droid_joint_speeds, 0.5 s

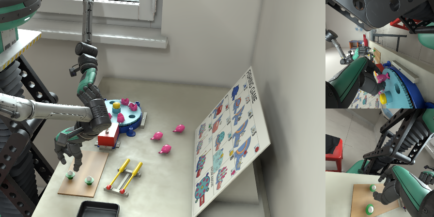R joints 47 53 -87 100 -85 74 67, 253 -182 836, 1 1 -100, -89 46 0, 20, tips 15 23 124, 16 71 125, 6 43 74, -10 40 66, -21 39 60. L joints 50 69 -118 117 73 14 -93, 250 127 839, 67 -26 -70, 33 94 -3, 11, tips 15 -27 124, 15 -63 125, 7 -45 63, -11 -43 56, -22 -41 51. Torso joints 398. Base. Camera 597 -1025 1549, -9 86 -51, 99 14 5

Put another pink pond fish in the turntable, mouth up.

[0.00, 0.00, 0.00, 0.00, 0.00, 0.00, 0.00, 0.79, 0.000, 0.000, 0.000, 0.000, 0.000, 0.000, 0.000, 0.000, 0.000, 0.000, 0.000, 0.000, 0.000, 0.000, 0.000, -0.26, -0.11, -0.02, -0.24, -0.27, 0.65, -0.19, 1.00, 0.000, 0.000, 0.000, 0.000, 0.000, 0.000, 0.000, 0.000, 0.000, 0.000, 0.000, 0.000, 0.000, 0.000, 0.000, 0.000, 0.000, 0.000, 0.000]
